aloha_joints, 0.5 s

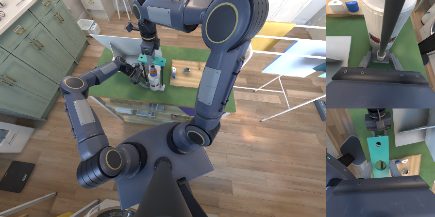R joints -26 29 -10 83 -15 75 -34, 490 -121 257, 0 0 -100, 83 -56 0, 47. L joints 6 81 37 56 -16 69 -101, 524 -72 18, -39 -59 -70, -83 55 0, 51. Torso joints 529. Base. Camera 28 -20 698, 36 -13 -92, -34 -94 0
[0.097, 1.418, 0.648, 0.981, -0.282, 1.204, -1.771, 0.46, -0.458, 0.511, -0.173, 1.443, -0.257, 1.310, -0.598, 0.43, 0.529, 0.000, 0.000, 0.000]

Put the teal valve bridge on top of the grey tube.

[0.096, 1.420, 0.646, 0.980, -0.284, 1.203, -1.772, 0.38, -0.448, 0.521, -0.175, 1.462, -0.259, 1.277, -0.600, 0.34, 0.529, 0.000, 0.000, 0.000]
